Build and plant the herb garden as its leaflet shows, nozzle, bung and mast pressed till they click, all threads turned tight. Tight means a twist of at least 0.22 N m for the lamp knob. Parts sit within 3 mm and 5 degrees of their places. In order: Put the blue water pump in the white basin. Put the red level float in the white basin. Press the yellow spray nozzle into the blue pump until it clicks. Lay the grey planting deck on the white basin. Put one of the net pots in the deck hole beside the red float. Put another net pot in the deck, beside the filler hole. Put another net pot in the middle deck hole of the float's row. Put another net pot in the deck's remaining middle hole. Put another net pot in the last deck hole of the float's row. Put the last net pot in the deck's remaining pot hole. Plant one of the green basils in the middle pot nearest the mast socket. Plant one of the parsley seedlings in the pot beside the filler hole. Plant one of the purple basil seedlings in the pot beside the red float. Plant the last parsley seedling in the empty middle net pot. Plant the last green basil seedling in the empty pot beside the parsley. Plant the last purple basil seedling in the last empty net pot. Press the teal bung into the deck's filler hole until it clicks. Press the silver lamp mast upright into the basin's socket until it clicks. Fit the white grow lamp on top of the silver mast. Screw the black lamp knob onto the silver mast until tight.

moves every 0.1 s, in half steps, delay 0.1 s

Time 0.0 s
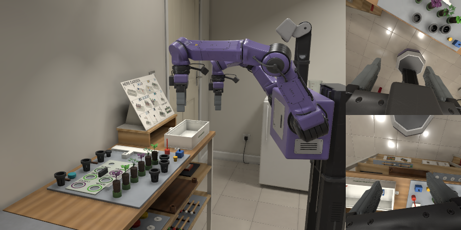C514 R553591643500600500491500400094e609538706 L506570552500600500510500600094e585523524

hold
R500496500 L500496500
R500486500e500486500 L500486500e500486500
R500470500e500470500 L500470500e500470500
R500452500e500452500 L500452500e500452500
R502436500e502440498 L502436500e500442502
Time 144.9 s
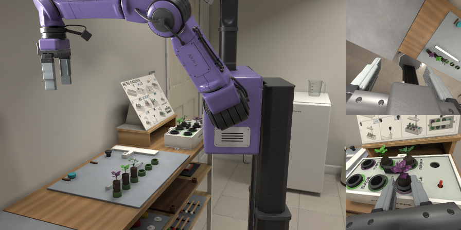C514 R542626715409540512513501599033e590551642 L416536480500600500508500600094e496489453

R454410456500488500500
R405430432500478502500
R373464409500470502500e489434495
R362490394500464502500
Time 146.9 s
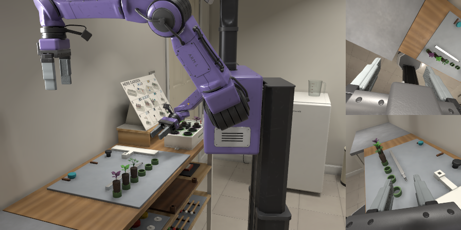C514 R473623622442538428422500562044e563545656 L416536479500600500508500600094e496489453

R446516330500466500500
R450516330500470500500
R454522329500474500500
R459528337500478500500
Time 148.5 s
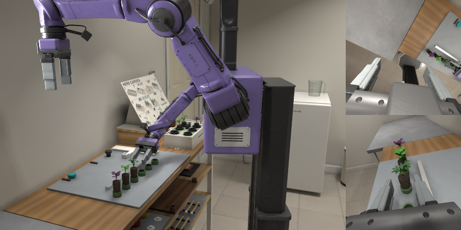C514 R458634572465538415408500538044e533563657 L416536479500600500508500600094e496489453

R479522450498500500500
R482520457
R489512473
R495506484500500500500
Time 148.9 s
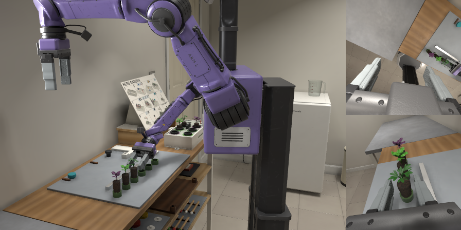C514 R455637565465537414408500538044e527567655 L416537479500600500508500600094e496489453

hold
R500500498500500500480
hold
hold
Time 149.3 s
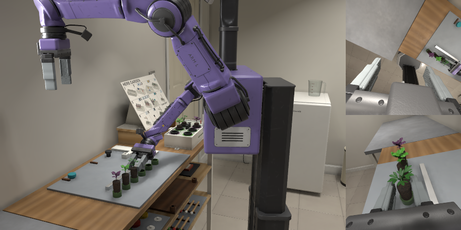C514 R455637564465537414408500538028e526567655 L416536479500600500508500600094e496489453

hold
hold
R500500500500500500495
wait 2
R500474500
R501450508
R504432548500504500500
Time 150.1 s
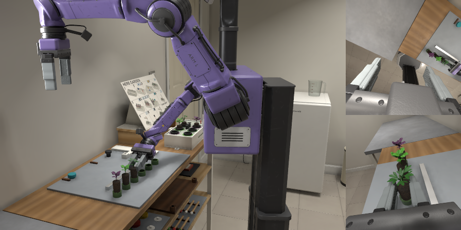C514 R455637564465537414408500538028e526567655 L416537479500600500508500600094e496489453

R509430594500508500500
R513442639500514500500
R517458665500520500500
R522470679500524500500
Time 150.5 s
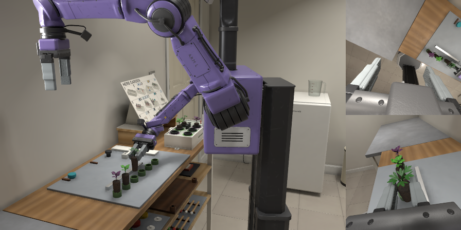C514 R456626578461538416409500542028e539557659 L416537479500600500508500600094e496489453

R527478682500528500500
R533482684498532500500
R539482683498534500500e591454488
R547482682498538500500e587452482
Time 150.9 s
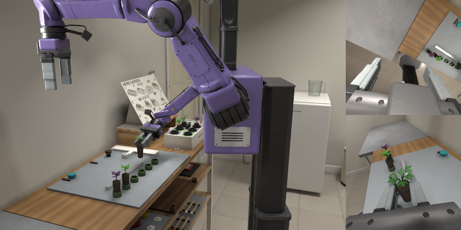C514 R460622605449538423417501555028e555550658 L416537479500600500508500600094e496489453

R553482682500540500500
R561484679500542500500
R568482676500544500500
R578482672500546500500
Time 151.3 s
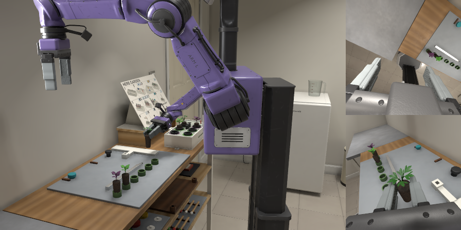C514 R468620632434538435430501571028e567543655 L416537480500600500508500600094e496490453

R586480669500546500500
R593480662500546500500
R601480657500546502500
R610482651500546502500
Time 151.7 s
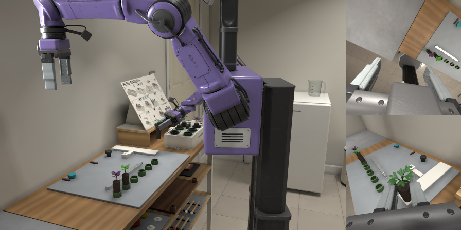C514 R480617657421538452448501586028e578539649 L416536479500600500508500600094e496490453

R620482646500544502500
R629482637500542500500e547486468
R634482630500538500500
R642486620500534500500
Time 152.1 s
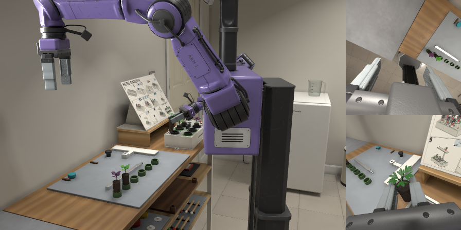C514 R498614679412537471469501595028e586538644 L416536480500600500508500600094e496489453

R640496608500530500500
R620514583500522500500
R590528560500516500500
R553528533
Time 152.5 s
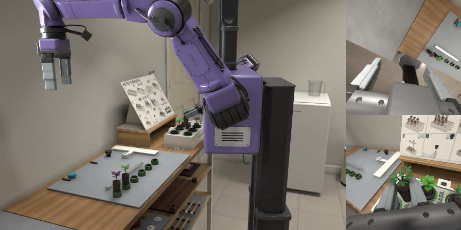C514 R517613694409537484483501599028e589539642 L416537479500600500508500600094e496489453

hold
R509508505
hold
hold
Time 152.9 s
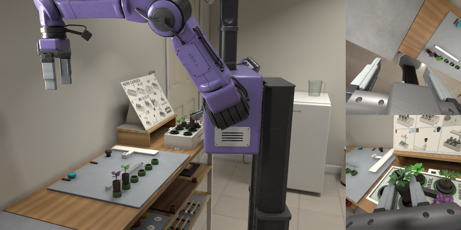C514 R524617698408537487487501599028e589542642 L416536480500600500508500600094e496489453

hold
R500510500502500498500
R500520500501500494500
R500536500
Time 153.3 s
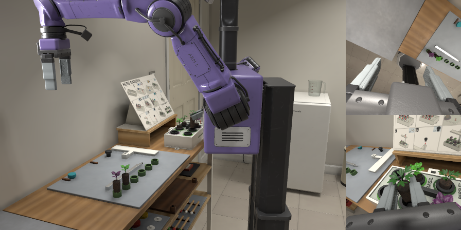C514 R524618698408538487487500599028e589543643 L416536479500600500508500600094e496489453

R498546500
R500556500
R500558500
R500552500
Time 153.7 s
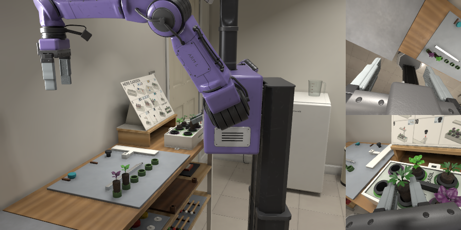C514 R523625698409539487486501599028e587547645 L416536479500600500508500600094e496489453

R500542500
R500526500
hold
hold
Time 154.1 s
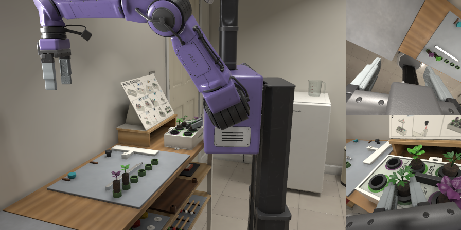C514 R524631698409540487487501599028e585550646 L416536480500600500508500600094e496489453

hold
hold
R500500500500500500510
R500500500500500500505
hold
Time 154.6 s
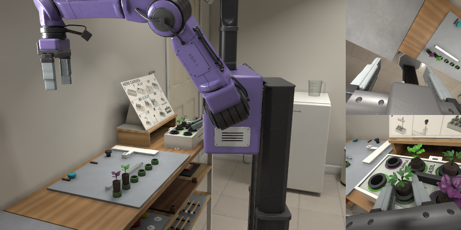C514 R524631698409540488487501599033e585550646 L416536480500600500508500600094e496489453

hold
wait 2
R524490502
R551478505
R577466511
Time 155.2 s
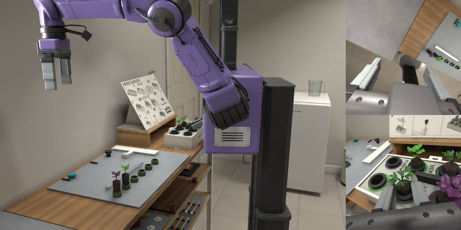C514 R526630698409540488487501599033e586550645 L416537480500600500508500600094e496489453

R585454510
R558428501500498500500
R514406483500494502500
R453408452500484502500
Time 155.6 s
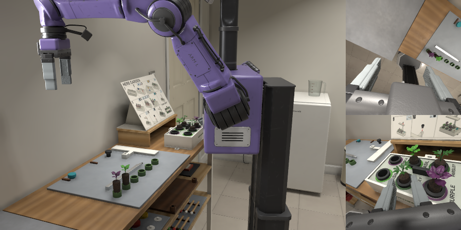C514 R536621699409540487486500599033e590545642 L416536480500600500508500600094e496489453

R406428422500474502500
R376462395500464502500
R364490380500456500500
R362508370500448502500
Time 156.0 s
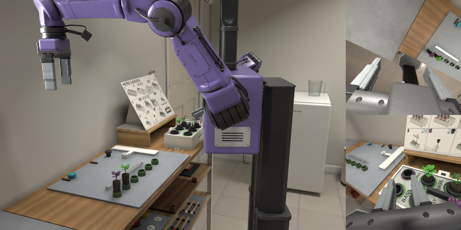C514 R523613688411540477475500597033e590537640 L416537479500600500508500600094e496489453

R365516366498444502511
R371518361498440502500
R376518357498436502500
R382518352500434500500
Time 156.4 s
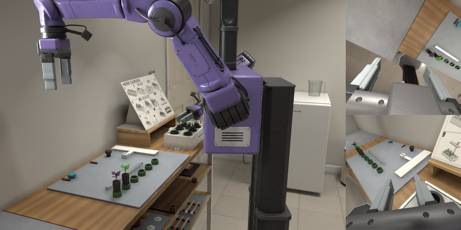C514 R501615666423539449445500583044e581536647 L416536480500600500508500600094e496489453

R388518350500432500500
R394518347500430500500
R400518347500430502500
R405518344500430502500
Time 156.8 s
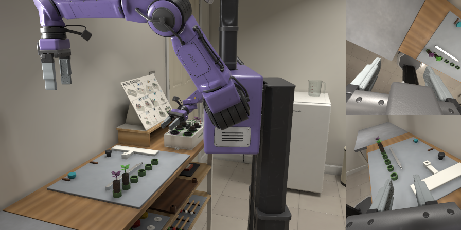C514 R484618644446539425419500558044e568541654 L416536479500600500508500600094e496489453

R409518342500430502500
R413518341500430500500
R417518339500432500500
R421518339500434500500
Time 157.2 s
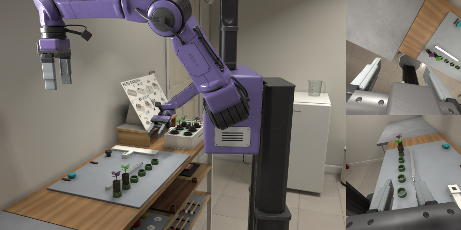C514 R470621620477538410403500525044e550551659 L416536479500600500508500600094e496489453

R423516338500438500500
R427516338500440500500e351568476
R431516336500444500500e348568460
R434518333500448500500e348564444
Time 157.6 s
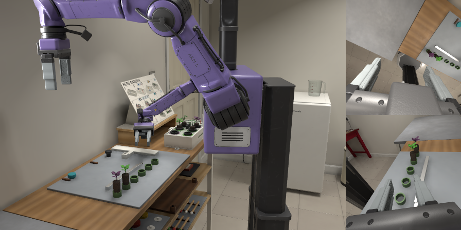C514 R459624596507538408400500493044e527561656 L416537480500600500508500600094e496489453

R438518333500452500500e353558429
R440522333500458502500
R445528340500464502500
R455538366500474502500
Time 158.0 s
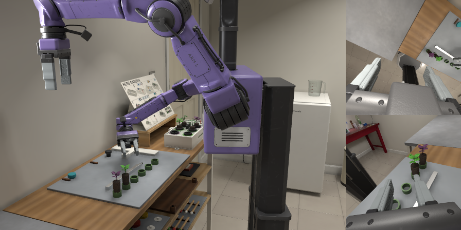C514 R449627571529537412405500469044e505570645 L416537479500600500508500600094e496489453

R469542400500482500500
R483534441
hold
hold
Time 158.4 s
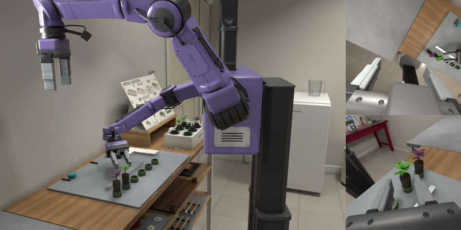C514 R445632558536537414408500461044e495574635 L416537479500600500508500600094e496489453

hold
R500502500
hold
R500502498
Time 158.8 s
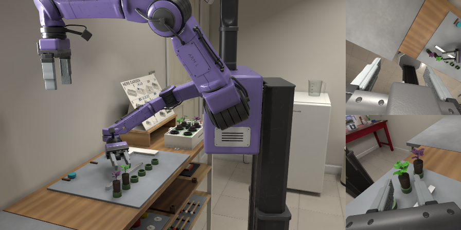C514 R445633558536537414408500462044e495574635 L416536479500600500508500600094e496489453

R503504492
R508508481
R517514464502500500500e499514494
R522520452
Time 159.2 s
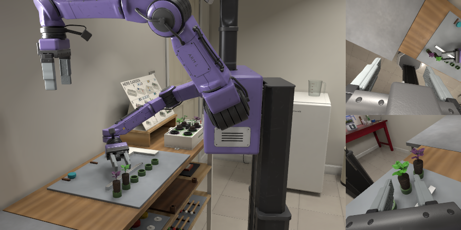C514 R446633557535537414408500462044e495574634 L416536480500600500508500600094e496489453

R521520450
R518518458
R512512473
hold
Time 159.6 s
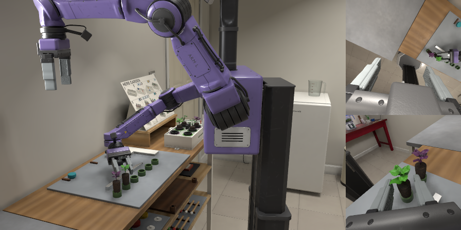C514 R449636550536538414408500462044e494577633 L416537479500600500508500600094e496489453

hold
R502500498500500500480
hold
R500500500
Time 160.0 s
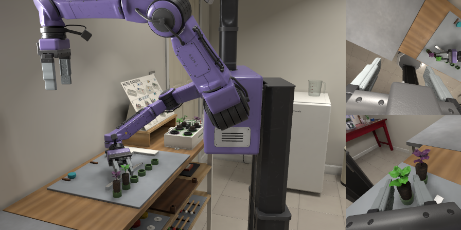C514 R449637549535538414408500462028e494577633 L416537479500600500508500600094e496489453

hold
hold
R500500500500500500495
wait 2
R500474500
R500446500
R500398500e509456531
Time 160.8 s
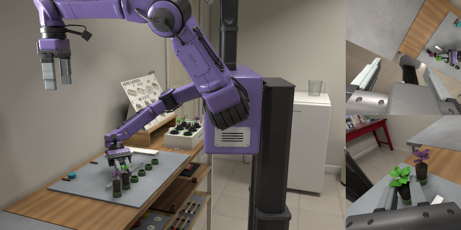C514 R449637549536538414408500462028e494577633 L416537479500600500508500600094e496489453

R500362500e514442539
R500334502e516432541
R503324512500496498500e518428539
R510340547500488498500e524432538
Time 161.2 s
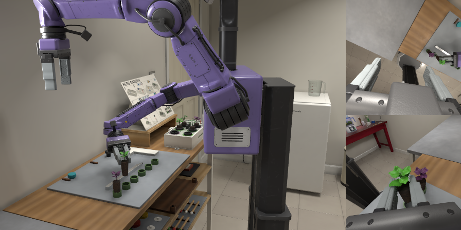C514 R449616549535538414407500462028e497566640 L416536479500600500508500600094e496489453

R522366590500478498500e527442536
R533408636498464500500e529456531
R543446665498452500500e524466524
R553476682498440500500e513478513
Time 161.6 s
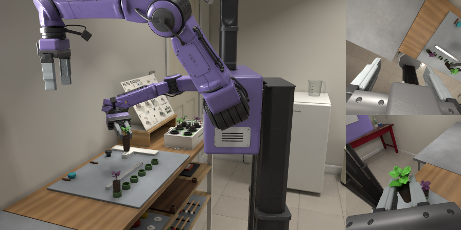C514 R452596561544538419412501453028e501558645 L416537479500600500508500600094e496489453

R562490689500430498500
R567498687500424500500
R569502678500422500500e487436493 Le500500502
R562506655500430502500e476404482
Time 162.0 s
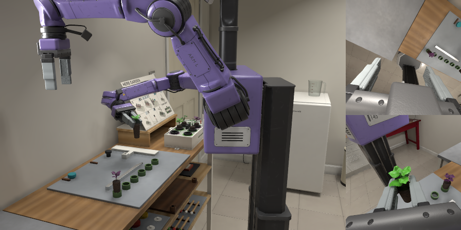C514 R462594589569537438432501426028e502554646 L416537480500600500508500600094e496489453

R552506628500440502500e471380469
R544502608502450502500e468378459
R541498599502456500500e474388454
R546496604502454500500e480402454
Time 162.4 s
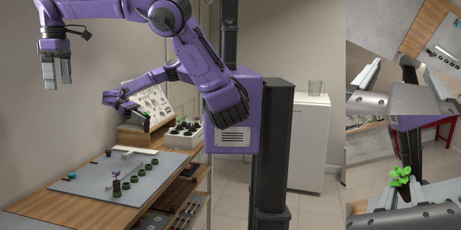C514 R470595608584538461458500409028e498537642 L416537480500600500508500600094e496489453

R562496629502442500500e493414463
R579498655502428500500e517428484
R592498672502418500500e545446514
R601496678500416498500e572464540
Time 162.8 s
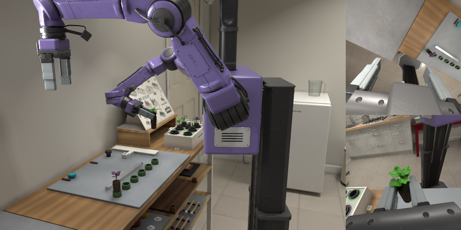C514 R479595626591539487486501401028e500526639 L416537479500600500508500600094e496489453

R604496675500418498500e598478557
R608498671500420498500e620488565
R612498664500426498500e641498565
R608504649500434498500e648508559
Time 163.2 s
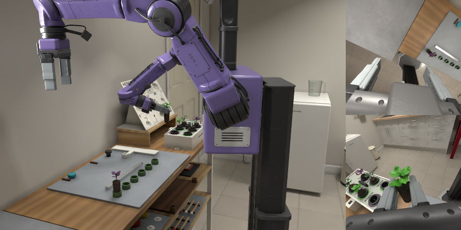C514 R495594652589539525527501404028e516523648 L416537480500600500508500600094e496489453

R593510618500448498500e631518546
R577518589500462498500e605522532
R563522569502472498500e563498510
R556530561502478498500e534476495
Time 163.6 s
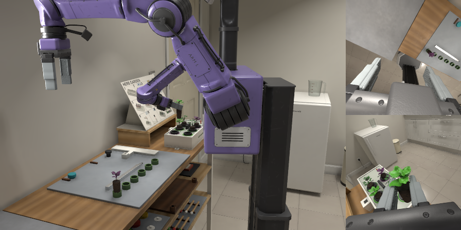C514 R508595669580539546550501413028e532525653 L417536480500600500508500600094e496489453

R549564558502480498500e501484494
R543600552500482500500e480512502
R532616537e463534507
R518606522e454540506
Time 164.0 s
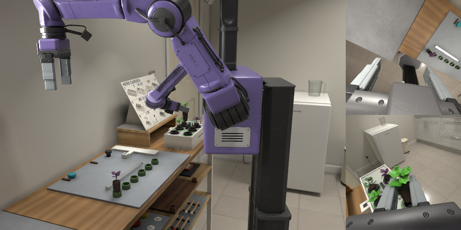C514 R517605678575537555559501419028e533525654 L416537479500600500508500600094e496489453

R507574511e464530503
R502540504e480518502
hold
hold
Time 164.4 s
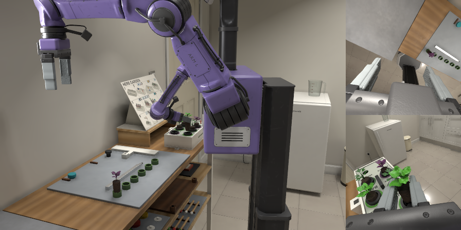C514 R519617681573538557561501421028e529529654 L416537480500600500508500600094e496489453

hold
hold
R500510500500500498500
R502520500502500498500
